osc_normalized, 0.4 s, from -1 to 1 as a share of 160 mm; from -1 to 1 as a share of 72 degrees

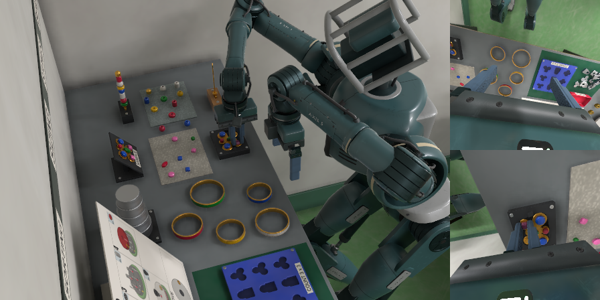R 357 -177 31, 1 0 -100, 100 2 1, 12. L 323 138 230, 0 0 -100, 0 100 0, 110. Base. Camera 675 1144 1227, -15 -72 -67, -96 26 -6

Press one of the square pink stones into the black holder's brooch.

[0.000, -0.001, 0.065, 0.002, 0.001, 0.000, 0.61, 0.000, 0.000, 0.000, 0.000, 0.000, 0.000, -1.00, 0.000, 0.000, 0.000]
